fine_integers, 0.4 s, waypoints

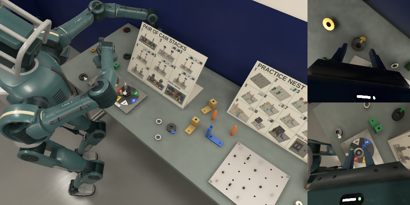R 283 221 137, -22 38 -90, 87 49 -1, 29. L 554 482 46, 0 0 -100, 88 -48 0, 67. Base. Camera 488 -693 1038, 4 59 -81, 100 -7 0
28320,22103,13653,-13755,-23577,-3070,2874,55380,48219,4622,-26978,-16040,-9,6687,0,0,0

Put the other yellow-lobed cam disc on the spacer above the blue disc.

28325,22101,10374,-13829,-23530,-3161,1781,55363,48176,3987,-26979,-16040,-7,6687,13,-3,0
